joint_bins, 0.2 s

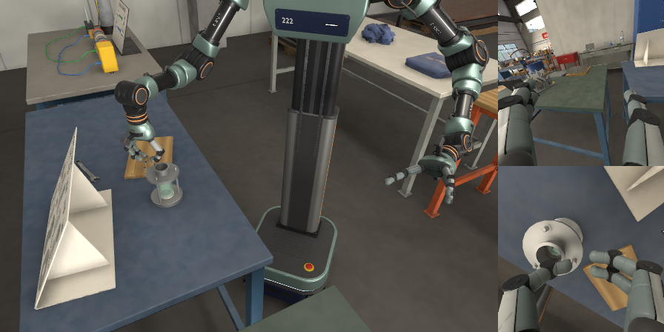R joints 18 26 79 26 -98 84, 500 -412 143, -1 2 -100, 3 -100 -2, 22, tips 0 -20 129, 12 19 130, -12 19 130. L joints -31 47 95 4 30 110, 468 381 247, 91 -40 -7, -41 -87 -28, 126, tips 0 75 145, 12 -74 147, -12 -74 147. Torso joints 933. Base. Camera 1235 228 808, -75 -29 -60, -36 93 0

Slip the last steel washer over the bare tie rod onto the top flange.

107 154 130 157 143 181 45 128 128 128 128 128 128 128 128 128 129 128 127 127 128 129 255 128 128 128 128 128 128 128 128 128 128 128 128 128
